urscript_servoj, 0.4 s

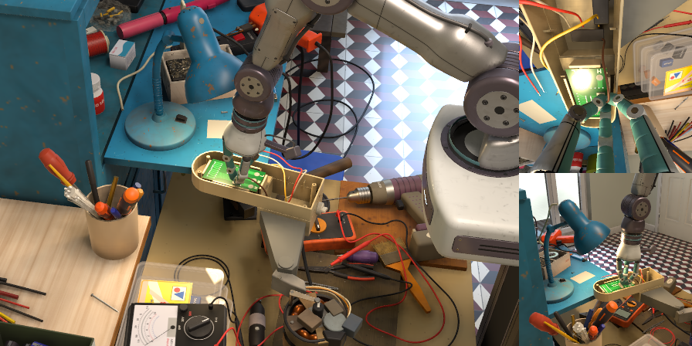R joints 12 59 103 10 -59, 452 -86 50, 13 -3 -99, 68 73 7, 0, tips 0 -5 125, 7 4 125, -4 2 128. Torso joints 686. Camera 310 1024 1103, 7 -73 -68, -99 -13 4
servoj([0.2171, 1.0340, 1.7927, 0.1811, -1.0377])
rq_move(255)
set_thumb([0.000, -0.005, 0.125])
set_index([0.007, 0.004, 0.125])
set_middle([-0.004, 0.002, 0.128])
set_torso([0.686])

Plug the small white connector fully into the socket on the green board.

servoj([0.2258, 1.0446, 1.7742, 0.1897, -1.0465])
rq_move(254)
set_thumb([0.000, 0.003, 0.122])
set_index([-0.001, 0.000, 0.121])
set_middle([0.005, -0.003, 0.123])
